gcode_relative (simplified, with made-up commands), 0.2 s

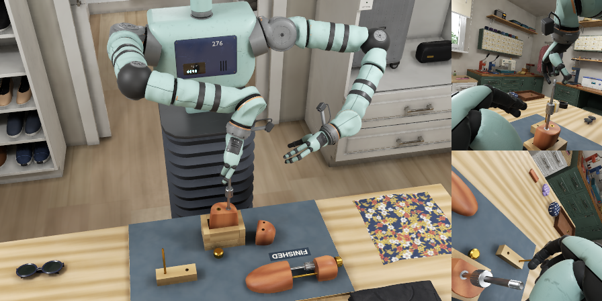R 422 -1 265, -28 -22 -93, 90 -40 -18, 36, tips 12 7 96, 12 74 99, 5 37 63. L 328 202 232, -21 -85 -48, -89 37 -28, 81, tips 13 10 103, 18 -89 104, 3 -89 105. Base. Camera 1423 -168 1153, -77 13 -62, 17 98 -1

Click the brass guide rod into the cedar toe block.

T1 G91 G1 X1.0 Y-11.8 Z22.1 A7.5 B2.0 C1.2 S23.4
T1 M100 (thumb) 1.2 7.5 -0.2
T1 M100 (index) 1.0 -7.4 -2.2
T2 G91 G1 X-0.6 Y0.6 Z0.1
